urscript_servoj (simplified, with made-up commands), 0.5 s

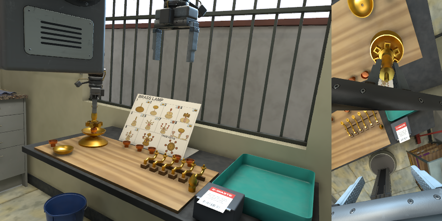R joints 122 27 -92 140 -75 28 -154, 350 -164 466, 0 0 -100, 0 -100 0, 110. L joints 80 55 -99 82 -73 -4 88, 511 474 189, -1 0 -100, 48 88 0, 26. Torso joints 930. Camera -145 -592 437, 74 65 -18, 67 -74 8
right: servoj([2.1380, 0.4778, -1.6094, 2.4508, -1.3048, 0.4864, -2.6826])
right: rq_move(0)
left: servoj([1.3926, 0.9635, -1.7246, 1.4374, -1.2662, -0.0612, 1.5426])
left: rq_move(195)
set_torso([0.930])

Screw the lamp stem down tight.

right: servoj([2.1362, 0.4786, -1.6102, 2.4518, -1.3047, 0.4839, -2.6826])
left: servoj([1.4698, 0.9536, -1.8688, 1.4599, -1.1924, -0.0196, 0.4261])
left: rq_move(255)
